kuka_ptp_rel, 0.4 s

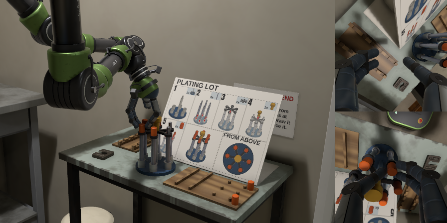R joints -22 -4 107 -39 -103 -97, 429 -145 1004, -3 3 -100, -34 94 4, 17, tips 0 -17 145, 12 17 147, -12 16 147. L joints -12 35 48 50 -104 51, 610 -17 1009, 3 -34 -94, -75 -63 20, 44, tips 0 31 145, 12 -30 147, -12 -30 147. Torso joints 822. Camera -467 -916 1389, 77 58 -28, 61 -80 3

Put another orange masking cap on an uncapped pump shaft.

R: PTP_REL {A1 2.24, A2 -0.20, A3 4.10, A4 -0.41, A5 -1.69, A6 -4.26}
R: GRIP(21.5)
R: SET_thumb({thumb_x 0.0, thumb_y -1.1, thumb_z 0.0})
R: SET_middle({middle_x 0.0, middle_y 0.9, middle_z 0.0})
L: PTP_REL {A1 -0.01, A2 0.05, A3 -0.09, A4 -0.01, A5 0.03, A6 -0.02}
